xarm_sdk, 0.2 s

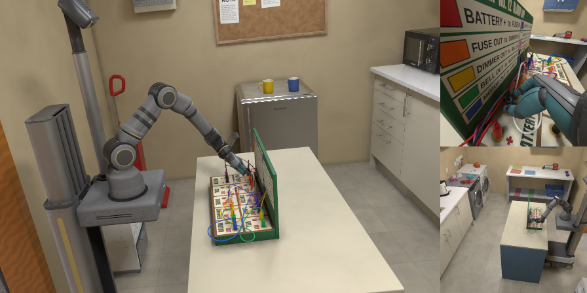R 525 139 70, 64 3 -77, 4 -100 0, 3, tips 12 28 105, 14 49 106, 5 38 53. Base. Camera 448 -1255 756, -2 93 -37, 100 -2 -9
arm.set_servo_cartesian([525.4, 138.9, 70.4, -179.7, -39.9, 1.9])
arm.set_gripper_position(29)
arm.move_thumb(12.2, 27.9, 104.7)
arm.move_index(13.9, 48.6, 106.0)
arm.move_middle(5.5, 37.9, 53.0)
base.move(0.0, 0.0, 0.0)

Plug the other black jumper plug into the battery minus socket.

arm.set_servo_cartesian([525.4, 139.0, 67.1, -179.7, -39.8, 1.9])
arm.set_gripper_position(1)
arm.move_thumb(13.9, 37.1, 102.3)
arm.move_index(15.1, 39.2, 102.9)
arm.move_middle(5.5, 38.0, 52.9)
